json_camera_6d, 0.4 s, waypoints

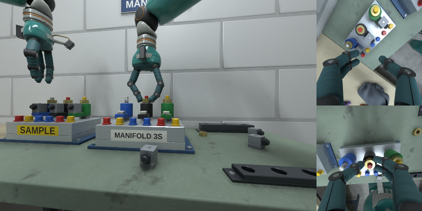R -37 -25 327, -1 100 1, 99 1 -16, 21, tips 0 -20 145, 12 17 146, -12 19 146. L -357 -89 318, 0 100 1, 55 1 -83, 45, tips 0 31 145, 12 -31 147, -12 -31 146. Base. Head 6 0. Camera 105, 0 -100 0
{"right": {"position": [-0.037, -0.025, 0.327], "rotation": [0.156, -0.007, 0.988, 0.988, 0.010, -0.156], "gripper": 0.021, "thumb": [0.000, -0.020, 0.145], "index": [0.012, 0.017, 0.146], "middle": [-0.012, 0.019, 0.146]}, "left": {"position": [-0.357, -0.089, 0.318], "rotation": [0.834, -0.010, 0.551, 0.551, 0.007, -0.834], "gripper": 0.045, "thumb": [0.000, 0.031, 0.145], "index": [0.012, -0.031, 0.147], "middle": [-0.012, -0.031, 0.146]}, "base": [0.000, 0.000, 0.000], "head": [0.103, 0.002]}

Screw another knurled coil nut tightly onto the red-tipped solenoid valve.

{"right": {"position": [-0.037, -0.025, 0.328], "rotation": [0.116, -0.005, 0.993, 0.993, 0.010, -0.116], "gripper": 0.030, "thumb": [0.000, -0.025, 0.145], "index": [0.012, 0.023, 0.146], "middle": [-0.012, 0.024, 0.146]}, "left": {"position": [-0.357, -0.089, 0.318], "rotation": [0.834, -0.010, 0.551, 0.551, 0.006, -0.834], "gripper": 0.045, "thumb": [0.000, 0.032, 0.145], "index": [0.012, -0.031, 0.147], "middle": [-0.012, -0.030, 0.146]}, "base": [0.000, 0.000, 0.000], "head": [0.103, 0.000]}
